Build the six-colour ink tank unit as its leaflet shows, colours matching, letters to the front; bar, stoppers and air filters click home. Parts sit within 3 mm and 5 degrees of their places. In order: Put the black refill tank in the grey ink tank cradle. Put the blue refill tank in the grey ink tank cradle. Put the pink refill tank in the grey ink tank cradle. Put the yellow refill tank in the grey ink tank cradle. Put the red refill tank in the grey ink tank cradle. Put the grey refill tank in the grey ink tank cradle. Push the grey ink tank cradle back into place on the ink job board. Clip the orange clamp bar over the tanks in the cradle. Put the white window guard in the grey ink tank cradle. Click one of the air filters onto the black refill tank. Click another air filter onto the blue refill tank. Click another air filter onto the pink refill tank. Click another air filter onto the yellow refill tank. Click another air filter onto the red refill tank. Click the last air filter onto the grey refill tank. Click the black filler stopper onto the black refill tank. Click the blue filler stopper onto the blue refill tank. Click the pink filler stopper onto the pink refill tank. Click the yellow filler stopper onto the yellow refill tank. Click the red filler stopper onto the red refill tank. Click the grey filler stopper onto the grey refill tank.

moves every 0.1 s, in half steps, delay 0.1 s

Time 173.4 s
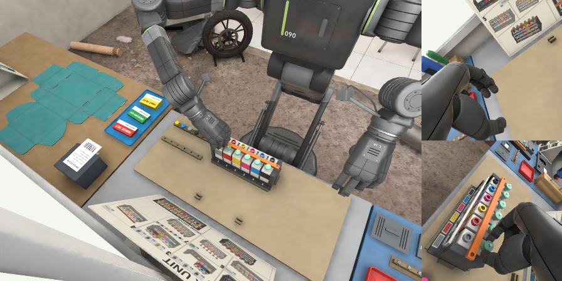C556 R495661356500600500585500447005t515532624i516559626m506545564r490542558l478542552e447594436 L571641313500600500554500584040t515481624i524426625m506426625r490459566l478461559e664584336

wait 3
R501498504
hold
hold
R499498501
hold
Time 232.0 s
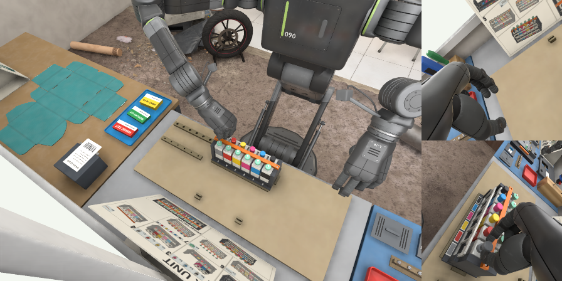C556 R500659363500600500585500447005t515532624i516559626m507545565r490542558l478542552e445591441 L571641313500600500554500584040t515481624i524426625m506426625r490459566l478461559e664584336

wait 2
R501500501
R503504503
R503508503e501496496
R501508501
R500508500
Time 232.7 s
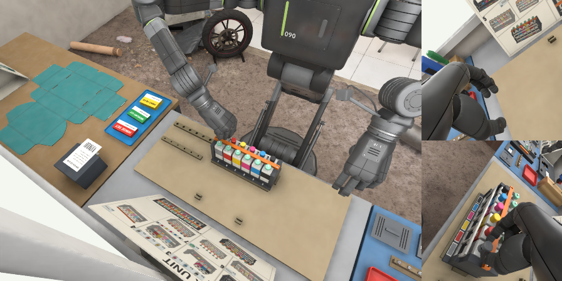C556 R500660363500600500584500446005t515532624i516559626m507545565r490542558l478542552e445590440 L571641313500600500554500584040t515481624i524426625m506426625r490459566l478461559e664584336

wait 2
R500498503
hold
Rt501505498i501494498
R500500503t500502500i500498500
R501502501t500499500i500501500
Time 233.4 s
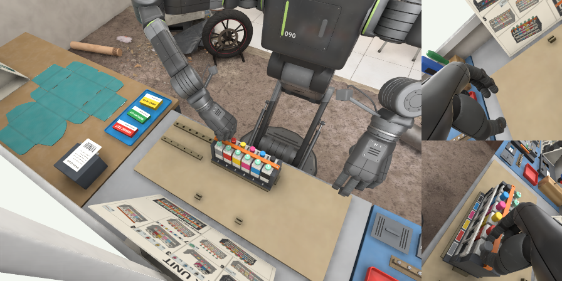C556 R500661363500600500584500446005t515532624i516559626m507545565r490542558l478542552e445591440 L571641313500600500554500584040t515481624i524426625m506426625r490459566l478461559e664584336

Rt500499500i500501500
Rt500498500i500502500
R499498501t500498500i499503500
R500492503t500497500i499504500
R499480504t500499500
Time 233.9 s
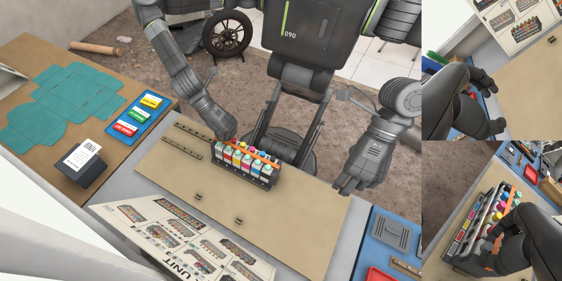C556 R500661363500600500584500446009t515529624i515561626m507545565r490542558l478542552e446591440 L571641313500600500554500584040t515481624i524426625m506426625r490459566l478461559e664584336

R499472504t500501500
R499478504t500501500i500502500m500500502r500500502l500499501
Rm500501503r500500503
R499498501m500499506r500500504l501498503
Ri500500499m500499504r500500504l501498504
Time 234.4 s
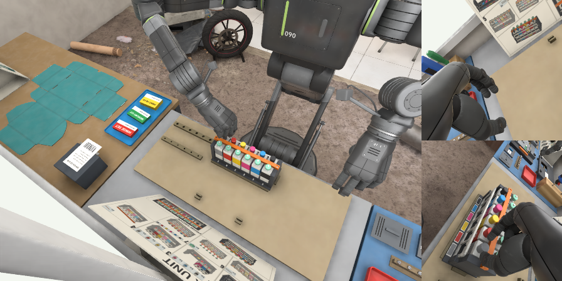C556 R500657363500600500584500446012t515529624i515565626m507545566r490542559l478541553e445589441 L571641313500600500554500584040t515481624i524426625m506426625r490459566l478461559e664584336

Rl501498503
Ri500499500m499500502r500500502l500500504
R501496501t500505500i500496500m499500504r500499503l500500503
R501494501
Rt500505500i500495500
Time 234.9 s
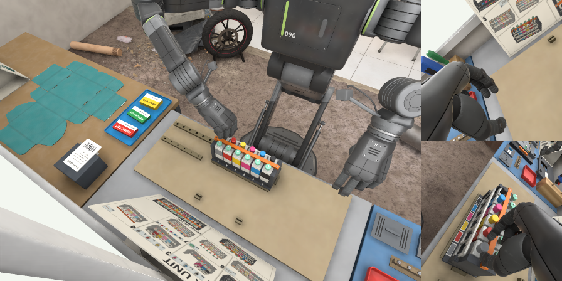C556 R500657363500600500584500446011t515529624i515565625m506544571r490541564l479539558e445589441 L571641313500600500554500584040t515481624i524426625m506426625r490459566l478461559e664584336

Rt500504500i500496500m500500501
Rt500504500i501495500
Rt500504500i501495500
R499500501t500505500i501495500
R499502501t500505500i500495500
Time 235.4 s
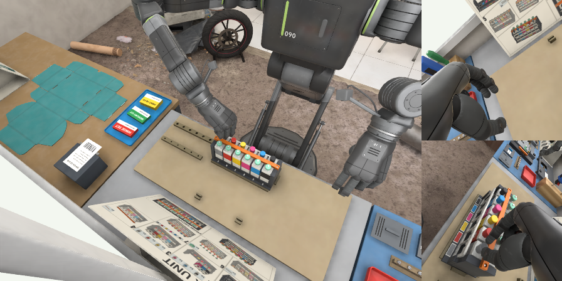C556 R500657363500600500584500446000t515537624i516557626m506544574r490540566l478539559e445589441 L571641313500600500554500584040t515481624i524426625m506426625r490459566l478461559e664584336

R500508503t500505500i500495500
R500514503t500503499i500496499
R500520503t501508497i502491497m500500498r500500498l501501499
R499526504m500500497r500500497l501500497
R497528506m500500497l501500497
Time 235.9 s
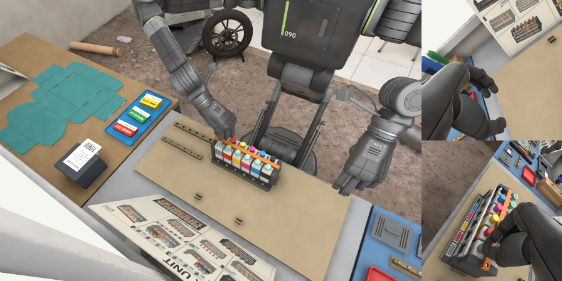C556 R500658363500600499584500446000t515540625i516553626m506544574r490540565l479539559e445590441 L571641313500600500554500584040t515481624i524426625m506426625r490459566l478461559e664584336

R496528504m500500497r500500497
Rm500500497l500501498
hold
Rm500500498r500501498
R497514506t500505498i500496498r500501499
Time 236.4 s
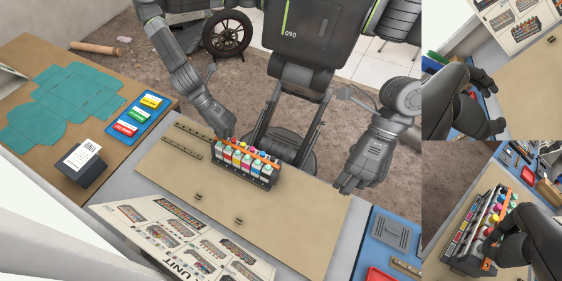C556 R500659363500600499584499446000t516540624i517552626m506544569r490540561l479540555e445591441 L572641313500600500554500584040t515481624i524426625m506426625r490459566l478461559e664584336

R497492506t499491501i498510501m500500502r500500502l500500502e500486503
R486464517501510499500t499475501i498526501m500500505r500498503l500500503
R464432534500530500500t500470500i499530500m500500505r500498504l500500503
R444422557500546500500i499522499m500499503r500500502
R430424571500556500500i500510499m500500502r500500502l500500501
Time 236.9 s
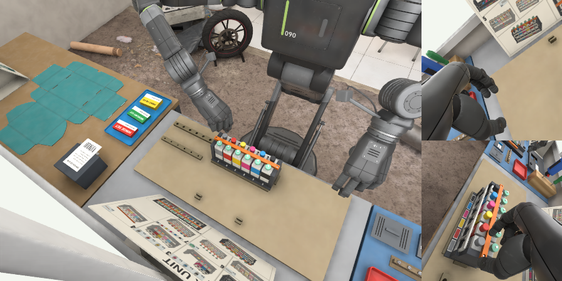C556 R495650367500600500576500435030t515516625i515578626m506544573r490539564l478540558e444586448 L571641312500600501554499584040t515481624i524426625m506426625r490459566l478461559e664584336

R430434571500558500500r500501501l500500501
R440446558500552500500r500501501e508494606
R456462541500538500500t500499500l501499501e511496575
R472476523501522501500r500500501
R486486511501512501500
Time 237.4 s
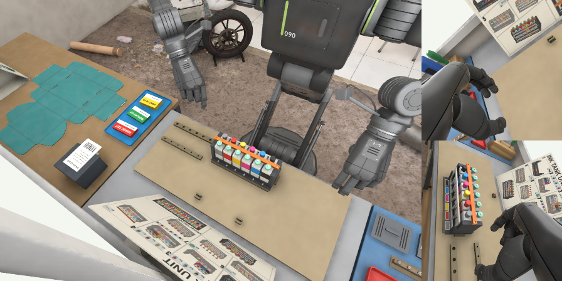C556 R480636383500600498541498409040t515509624i515584626m506544574r490540566l479539559e445583477 L571641313500600500554500584040t515481624i524426625m506426625r490459566l478461559e664584336

R496494504
R499498501
hold
hold
hold
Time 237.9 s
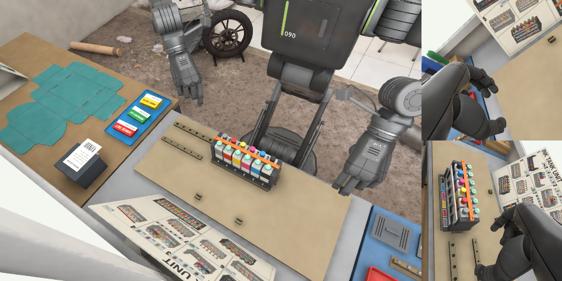C556 R478635383500600499538499408040t515509624i515584626m506544574r490540566l479539560e445583480 L571641313500600500554500584040t515481624i524426625m506426625r490459566l478461559e664584336

hold
hold
hold
hold
hold
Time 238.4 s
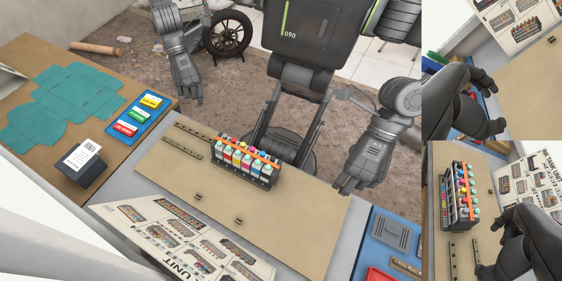C556 R478635383500600499538499408040t515509624i515584626m506544574r490540566l479539560e445583480 L571641313500600500554500584040t515481624i524426625m506426625r490459566l478461559e664584336

done
